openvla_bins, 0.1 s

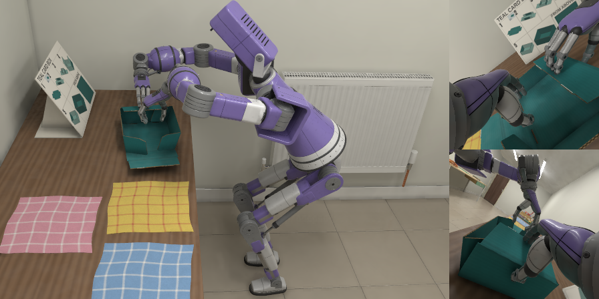R -336 -187 2033, 3 100 7, 17 6 -98, 77, tips 15 1 124, 21 93 126, 4 92 125, -12 94 122. L -283 -124 1903, -6 84 54, 99 0 11, 47, tips 15 -16 124, 22 -78 125, 4 -77 125, -13 -78 122. Base. Camera 1051, 6 -84 -54

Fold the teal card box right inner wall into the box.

128 128 128 128 128 128 203 128 128 128 128 128 128 128 128 128 128 128 128 138 127 131 128 128 128 124 128 128 128 128 128 128 128 128 128 128 128 128 128 128 128
